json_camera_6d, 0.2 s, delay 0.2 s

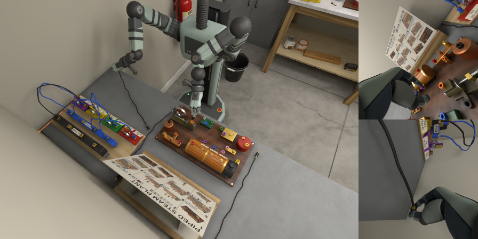R -419 -342 1311, -22 -11 97, -92 36 -17, 2, tips 12 29 105, 13 50 106, 6 38 53, -9 36 47. L 87 -33 1000, 20 70 69, 30 -71 64, 14, tips 13 -21 104, 13 -58 105, 5 -36 62, -9 -33 55. Base. Camera 994, -5 -51 -86
{"right": {"position": [-0.419, -0.342, 1.311], "rotation": [0.327, 0.928, 0.180, -0.919, 0.356, -0.168], "gripper": 0.002, "thumb": [0.012, 0.029, 0.105], "index": [0.013, 0.050, 0.106], "middle": [0.006, 0.038, 0.053], "ring": [-0.009, 0.036, 0.047]}, "left": {"position": [0.087, -0.033, 1.000], "rotation": [-0.934, -0.074, 0.349, 0.295, -0.710, 0.639], "gripper": 0.014, "thumb": [0.013, -0.021, 0.104], "index": [0.013, -0.058, 0.105], "middle": [0.005, -0.036, 0.062], "ring": [-0.009, -0.033, 0.055]}, "base": [0.000, 0.000, 0.000]}

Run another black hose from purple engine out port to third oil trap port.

{"right": {"position": [-0.414, -0.412, 1.349], "rotation": [0.221, 0.961, 0.165, -0.967, 0.238, -0.094], "gripper": 0.000, "thumb": [0.014, 0.043, 0.100], "index": [0.015, 0.036, 0.101], "middle": [0.006, 0.038, 0.053], "ring": [-0.009, 0.035, 0.047]}, "left": {"position": [0.087, -0.033, 1.000], "rotation": [-0.934, -0.074, 0.349, 0.295, -0.710, 0.639], "gripper": 0.014, "thumb": [0.012, -0.020, 0.104], "index": [0.013, -0.058, 0.105], "middle": [0.005, -0.037, 0.063], "ring": [-0.009, -0.033, 0.055]}, "base": [0.000, 0.000, 0.000]}
